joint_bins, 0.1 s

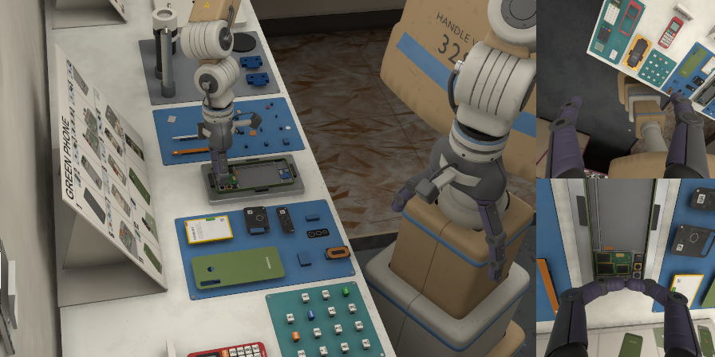R joints 45 71 -87 101 -46 -15 50, 261 -419 29, 6 12 -99, 49 86 14, 1, tips 0 -9 130, 0 8 131. L joints 129 11 -107 90 -82 38 -104, 386 136 416, 0 0 -100, 0 -100 0, 126, tips 0 75 146, 0 -74 147. Torso joints 597. Base. Camera 1002 403 1096, -53 -49 -69, -72 69 6

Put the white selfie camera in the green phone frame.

129 123 128 124 122 124 131 0 128 128 128 128 128 128 128 128 128 128 128 128 128 255 128 128 128 128 128 128 128 128 128 128
